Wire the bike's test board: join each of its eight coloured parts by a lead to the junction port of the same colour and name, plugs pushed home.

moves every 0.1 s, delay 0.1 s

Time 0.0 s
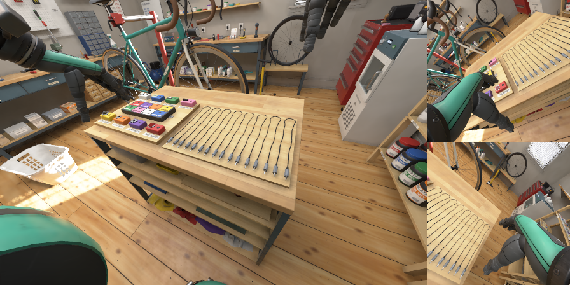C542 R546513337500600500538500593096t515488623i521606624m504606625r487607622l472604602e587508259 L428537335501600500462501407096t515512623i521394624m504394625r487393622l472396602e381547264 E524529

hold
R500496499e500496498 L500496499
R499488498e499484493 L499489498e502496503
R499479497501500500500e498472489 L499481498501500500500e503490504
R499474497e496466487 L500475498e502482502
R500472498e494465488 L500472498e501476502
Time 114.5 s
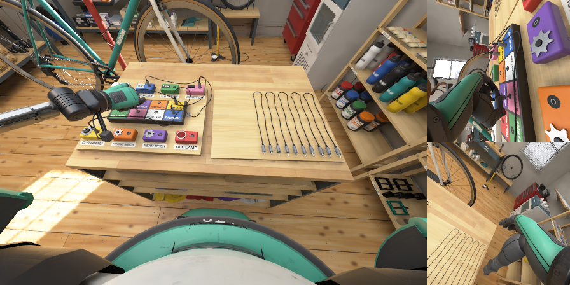C559 R582511361500600500503500600096t515488623i521606624m504606625r487607622l472604602e613509273 L423601353472578555416508446001t518465606i519444608m507455563r490457556l478458551e376536245 E503553

L502501496497500499500
L501502497498500499500
hold
L500502499t501494498i501507497
Lt501493497i501508496
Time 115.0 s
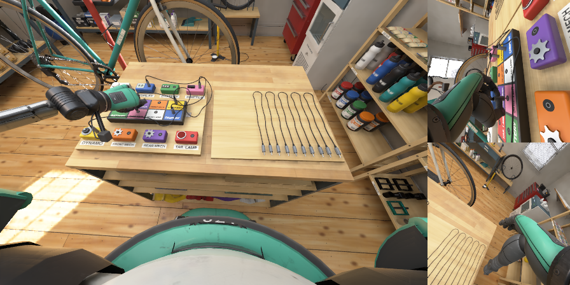C559 R582511361500600500503500600096t515488623i521606624m504606625r487607622l472604602e613509273 L424601351474581552416508446001t517465606i519443608m507455563r490457556l478458551e376536245 E503553

Lt501492496i501509495
Lt502490495i502510494
Lt502489495i502511494
Lt502486492i503514491
Lt504478487i505521485m500500501r500500501l501501501
L499501499t504474483i506524481
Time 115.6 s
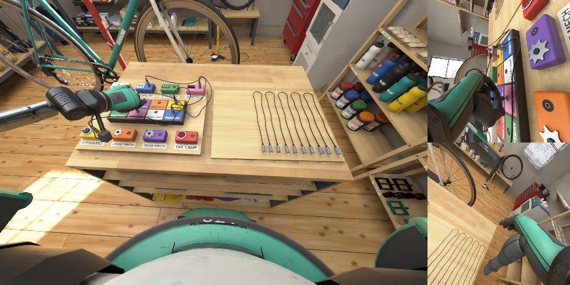C559 R582511361500600500503500600096t515488623i521606624m504606625r487607622l472604602e613509273 L424601351474581552416508446001t517465606i518443609m507455563r490457556l478458551e376536245 E503553

Lt504474482i506524480
L498501499i506525479r500499499
L498501498m500500499l500499499
L499502498
L499503498
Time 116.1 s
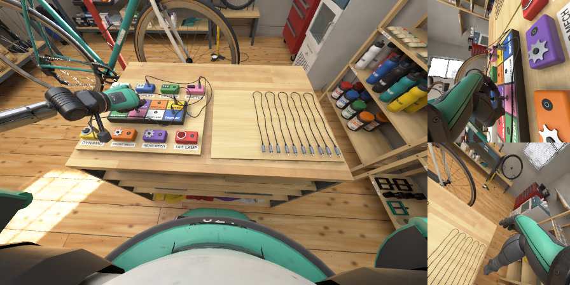C559 R582511361500600500503500600096t515488623i521606624m504606625r487607622l472604602e613509273 L424601350474581552416508446000t517464607i518443609m507455563r490457556l478458551e376535245 E503553

L498504498t504474480i506526479
L498505498
L497506498
L497506498
L497507498
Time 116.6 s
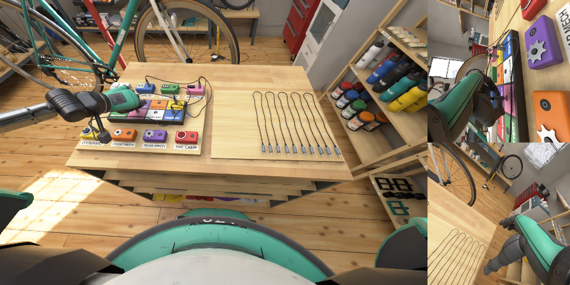C559 R582511361500600500503500600096t515488623i521606624m504606625r487607622l472604602e613509273 L424602350474581553416509446000t517464607i518443609m507455563r490457556l478458551e376535244 E503553

hold
hold
L498506499
L498505499
hold
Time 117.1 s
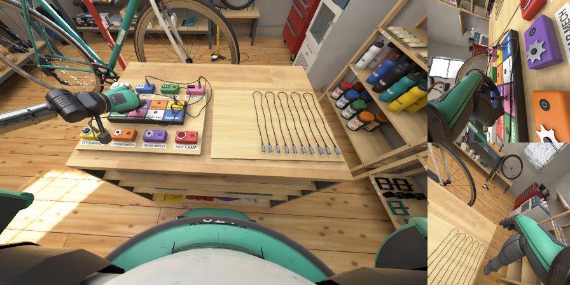C559 R582511361500600500503500600096t515488623i521606624m504606625r487607622l472604602e613509273 L424602350474581553416509446000t517464607i518442609m507455563r490457556l478458551e376535245 E503553

hold
L497505498
L497505497
L497505498
hold
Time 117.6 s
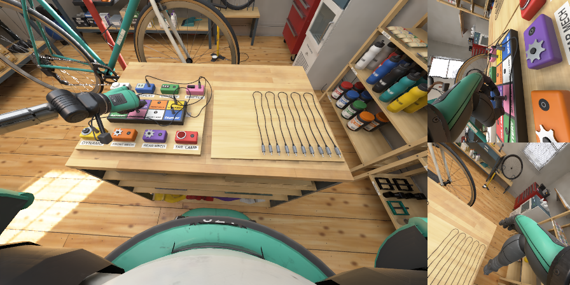C559 R582511361500600500503500600096t515488623i521606624m504606625r487607622l472604602e613509273 L423602350474581553416509446000t517464607i518442609m507455563r490457556l478458551e376536244 E503553

hold
hold
L498507498
L497508498
L497509498
L497510497
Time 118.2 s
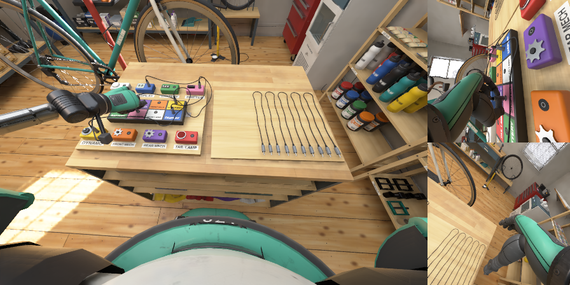C559 R582511361500600500503500600096t515488623i521606624m504606625r487607622l472604602e613509273 L423603350474581553416509446000t516463606i518442610m507455563r490457556l478458551e376536245 E503553

L498510497
L498510498t506475483i507528477
L498510498
hold
L498508498
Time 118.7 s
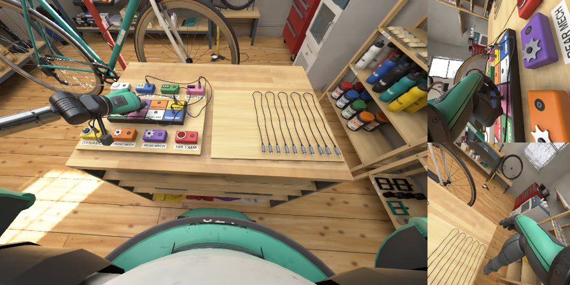C559 R582511361500600500503500600096t515488623i521606624m504606625r487607622l472604602e613509273 L423604350474581553416509446000t515462606i518441611m507455562r490457556l478458551e376536245 E503553

hold
hold
L499504500i507528478
L500503501t505482488i505522483m500500502r500501502l501501502
L501502502t504496496i502507492m500501507r500502506l500501503
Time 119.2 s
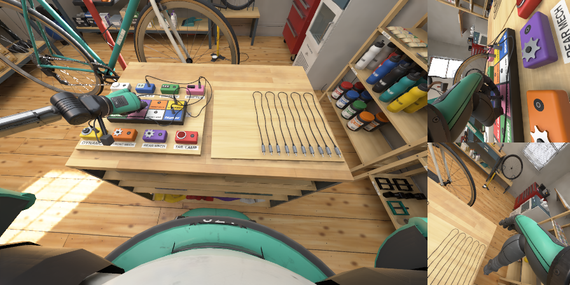C559 R582511361500600500503500600096t515488623i521606624m504606625r487607622l472604602e613509273 L423605350474581552416508446000t515462606i518441611m507455562r490457556l478458551e376536245 E503553

L501500501t503507500i500495497m500501510l501502507
L501494499t502509501i499493497m500501510r500501504l500501504
L500486498t502509501i499492499m499500507r500500503
L500483499t500504500i499497500m499500505r500500504l500500502
L501486499m500500502r500500503
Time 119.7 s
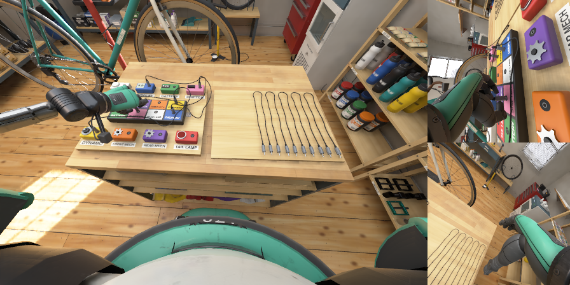C559 R582511361500600500503500600096t515488623i521606624m504606625r487607622l472604602e613509273 L424601350474581552416508446011t518472606i518435607m506456574r490459563l478460557e376536245 E503553

L501492499t500499500
Lm500500499r500501501l500501501
L500499500
Lr500501501
Ll501500501
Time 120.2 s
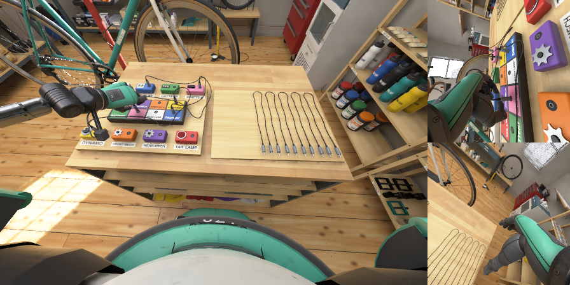C559 R582511361500600500503500600096t515488623i521606624m504606625r487607622l472604602e613509273 L424598350474581552416508446011t518471606i518435607m506457574r490460566l478461559e376534244 E503553

hold
L500499500
L500495502t500497499i501503499m500500499r500500499l500500499
L499490504t499500500i500500501m500499500r500499500l500501500
L500488505i500500501m500500501r500499500
L502488507t500501501m500500501r500500501
L506492508
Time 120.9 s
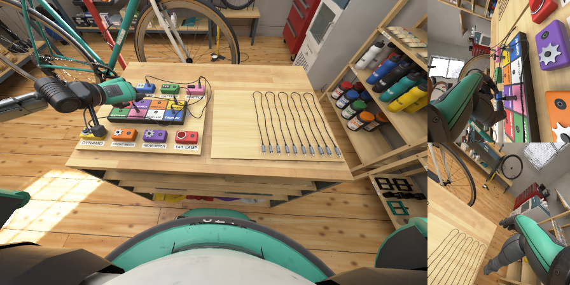C559 R582511361500600500503500600096t515488623i521606624m504606625r487607622l472604602e613509273 L424595351474581552416508446009t517470606i518436608m506456574r490459566l479461560e376534244 E503553

L509499508l500499500
L507505505
L503507502
L501509500
L501510499
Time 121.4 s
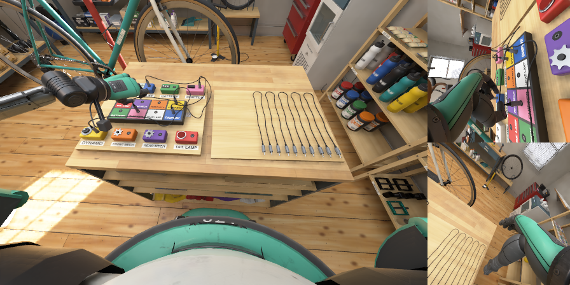C559 R582511361500600500503500600096t515488623i521606624m504606625r487607622l472604602e613509273 L427594354474581552416508446010t517470607i518435608m506457575r490460567l478461560e376537247 E503553

L500511498t501500500
L499513498
L498513498t504501501
L497514497t505503503
L497514498t507504504
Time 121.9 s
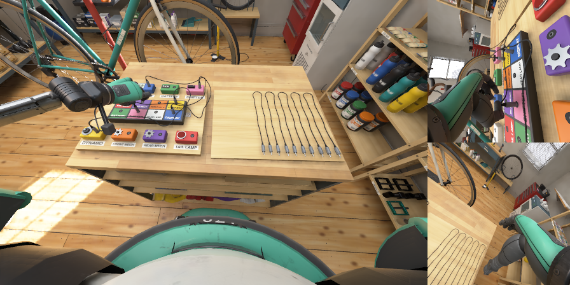C559 R582511361500600500503500600096t515488623i521606624m504606625r487607622l472604602e613509273 L427597355474581553416508446006t513467603i518435608m506457575r490460567l478461560e376538248 E503553

L497515500t508505505
L497516500t510506506
L497514499t510507506
L497515498t512507507
Lt513508508
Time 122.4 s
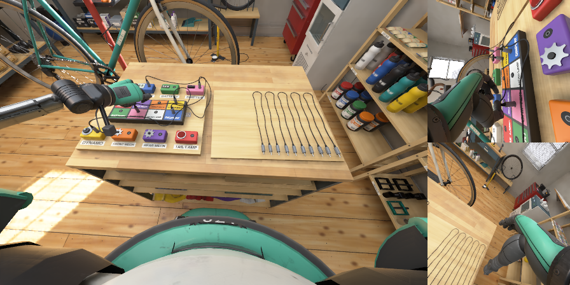C559 R582511361500600500503500600096t515488623i521606624m504606625r487607622l472604602e613509273 L427599355474581553416508446006t513467602i518435608m506457575r490460567l478461560e376538249 E503553

L497516499t514509508
Lt515509508
L497517499t516510508
Lt517510508
hold
Lt517510508
Lt517511508
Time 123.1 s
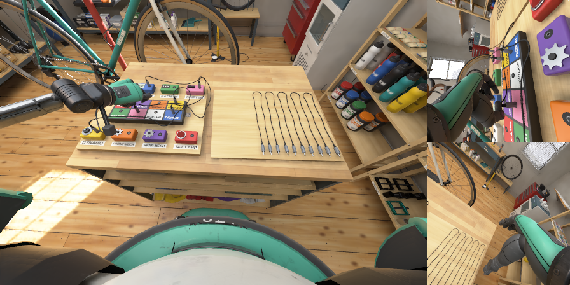C559 R582511361500600500503500600096t515488623i521606624m504606625r487607622l472604602e613509274 L427598355473580553416508446008t514469605i518435608m506457575r490460567l478461560e376538249 E503553

L496517498
L496514499
L496510499t518511506
L496505498
L496499496
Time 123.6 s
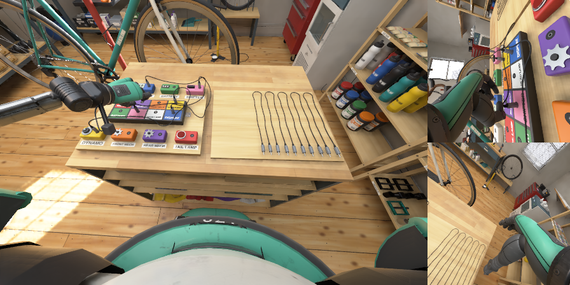C559 R582511361500600500503500600096t515488623i521606624m504606625r487607622l472604602e613509273 L427597355474581553416507447010t517470607i518435608m506457575r490460567l478461560e376538249 E503553

L498492494
L502482491t510508502
L508476489499499499500t504504500
L520476488497499497500t494496497
L533483487494500496500t490493496
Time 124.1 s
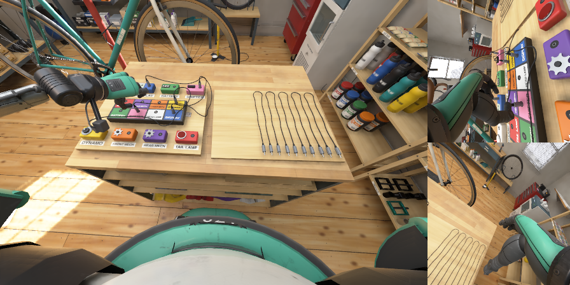C559 R582510361500600500503500600096t515488623i521606624m504606625r487607622l472604602e614509273 L429589351474582551416507446019t532479611i518435608m506457575r490460567l478461560e376534245 E503553

L544491487491500495500t491493496e505506520
L550496487489499494500t492495497
L552497488489499493500
L552498487489499493500
L551497486489499493500t499500500
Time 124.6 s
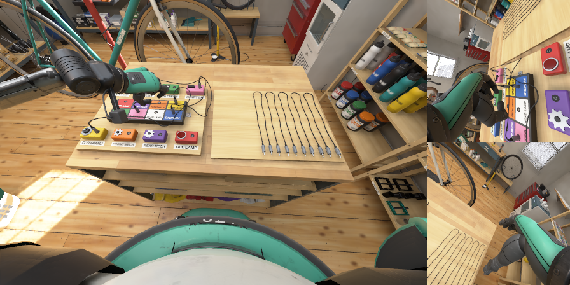C559 R582511361500600500503500600096t515488623i521606624m504606625r487607622l472604602e613509273 L453585344483591537418507443010t518471606i518435608m506457575r490460567l478461560e379539256 E503553

L552498486489499493500
L552498487489499493500
L552498487489499493500
L551498487489499493500e528510532
L551498487489500493500
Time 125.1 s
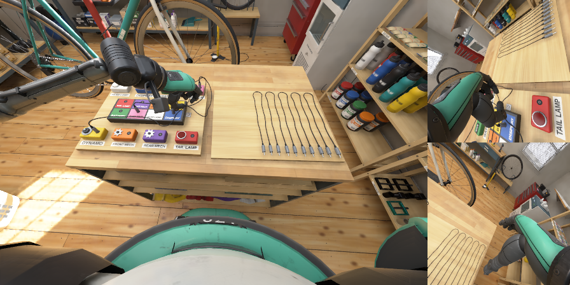C559 R582511361500600500503500600096t515488623i521606624m504606625r487607622l472604602e613509273 L482584336495598517420506440010t517471606i518435608m506457575r490460567l478461560e390547275 E503553

L551499487489500493500
L551501487489499493500
L550506487489499493500
L548513487489499493500
L546520488489499493500e531516512
